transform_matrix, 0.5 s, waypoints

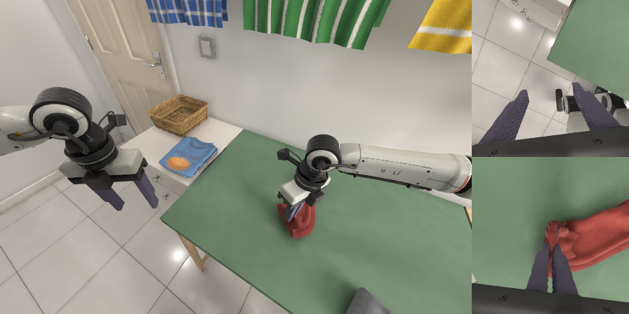R 401 -167 839, -3 4 -100, 51 -86 -5, 7. L 379 252 948, 0 -1 -100, 7 -100 1, 76. Base. Head 0 45. Camera 151 0 1342, 71 0 -71, 0 -100 0
right matrix: 0.861 0.508 -0.029 0.401 0.509 -0.860 0.043 -0.167 -0.003 -0.052 -0.999 0.839; gripper: 0.007
left matrix: 0.997 0.071 0.005 0.379 0.071 -0.997 -0.005 0.252 0.004 0.005 -1.000 0.948; gripper: 0.076
base: 0.000 0.000 0.000
head: -0.001 0.783

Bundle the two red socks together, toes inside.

right matrix: 0.694 0.703 -0.158 0.446 0.720 -0.677 0.152 -0.207 -0.001 -0.219 -0.976 0.859; gripper: 0.004
head: -0.003 0.781
